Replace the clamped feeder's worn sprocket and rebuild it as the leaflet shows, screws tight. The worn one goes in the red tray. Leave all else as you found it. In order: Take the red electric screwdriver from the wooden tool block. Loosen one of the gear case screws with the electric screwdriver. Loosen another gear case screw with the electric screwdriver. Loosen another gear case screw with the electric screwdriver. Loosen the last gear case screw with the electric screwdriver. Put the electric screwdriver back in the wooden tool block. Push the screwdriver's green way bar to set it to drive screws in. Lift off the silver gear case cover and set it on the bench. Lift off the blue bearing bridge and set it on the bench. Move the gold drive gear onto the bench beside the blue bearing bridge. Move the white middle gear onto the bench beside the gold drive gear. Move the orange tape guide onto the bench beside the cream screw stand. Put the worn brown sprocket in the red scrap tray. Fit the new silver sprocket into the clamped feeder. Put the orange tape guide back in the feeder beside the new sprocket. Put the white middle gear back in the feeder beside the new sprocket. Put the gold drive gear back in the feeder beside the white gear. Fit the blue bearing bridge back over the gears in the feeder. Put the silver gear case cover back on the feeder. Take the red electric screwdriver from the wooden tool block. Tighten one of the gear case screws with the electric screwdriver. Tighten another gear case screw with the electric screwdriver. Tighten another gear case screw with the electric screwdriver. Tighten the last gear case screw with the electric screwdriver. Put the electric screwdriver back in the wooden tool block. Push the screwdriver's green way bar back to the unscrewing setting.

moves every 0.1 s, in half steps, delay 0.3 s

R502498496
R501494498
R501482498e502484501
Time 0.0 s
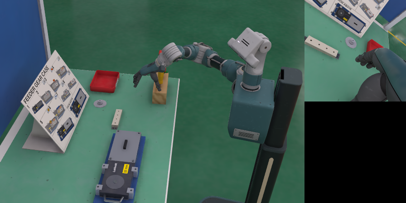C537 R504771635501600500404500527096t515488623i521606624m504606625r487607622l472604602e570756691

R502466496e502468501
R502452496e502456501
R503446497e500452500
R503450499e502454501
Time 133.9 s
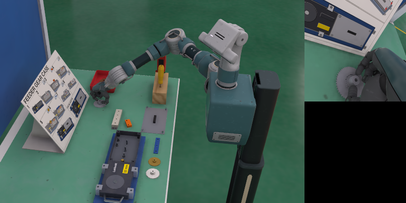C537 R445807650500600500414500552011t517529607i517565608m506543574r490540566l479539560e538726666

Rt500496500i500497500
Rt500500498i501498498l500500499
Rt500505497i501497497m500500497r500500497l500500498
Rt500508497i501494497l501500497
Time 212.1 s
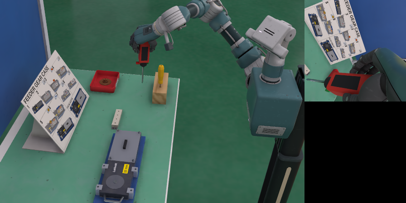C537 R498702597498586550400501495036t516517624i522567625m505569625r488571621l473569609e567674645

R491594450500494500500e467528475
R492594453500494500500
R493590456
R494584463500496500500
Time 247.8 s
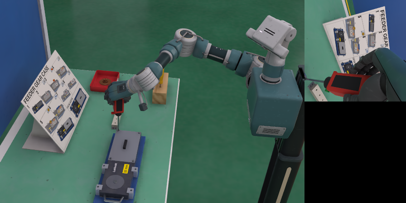C537 R473752580493583555401500487036t514516625i521567626m504569625r488570621l473570609e542707628

hold
hold
hold
hold
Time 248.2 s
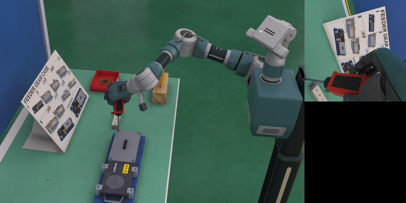C537 R473752580493583555401500487036t514516624i521567626m504568625r488570622l473570609e542707628

hold
hold
R503510499t503535491i500483495r500497499
hold
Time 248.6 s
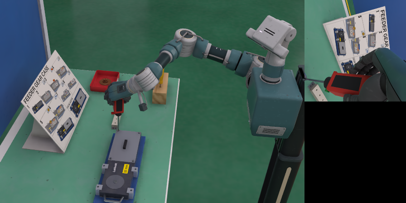C537 R473752580493583555401500487036t514516624i521567626m504568625r488570622l473570609e542707628

hold
R502510501
hold
hold
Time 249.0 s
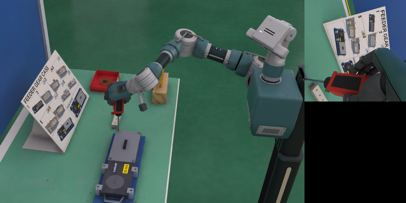C537 R473752580493583555401500487036t515516624i521567626m504568625r488570621l473570609e542707628

R503510499
hold
hold
hold
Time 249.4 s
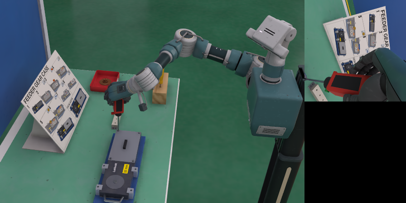C537 R472753580493583555401500487036t515516625i521567626m504568625r488570621l473569609e542707628

hold
hold
hold
R503510499
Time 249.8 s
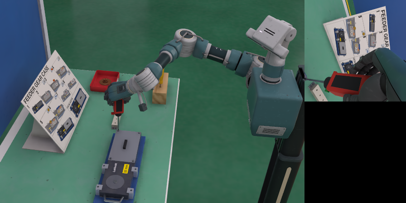C537 R472753580493583555401500487036t515516625i521567626m504568625r488570621l473569609e542707628

hold
hold
R502510501
hold
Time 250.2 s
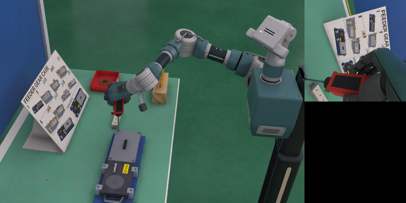C537 R472753579493583555401500487036t515516625i521567626m504568625r488570621l473569609e542708628

hold
R504510500
Rt504535491r500498500
hold
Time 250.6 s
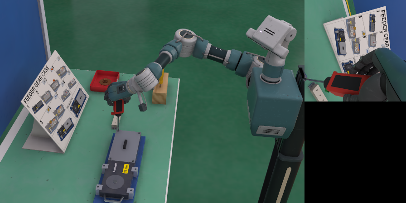C537 R472753580493583555401500487036t515516625i521567626m504568625r488570621l473569609e542708628

hold
R502510501
hold
R503510499
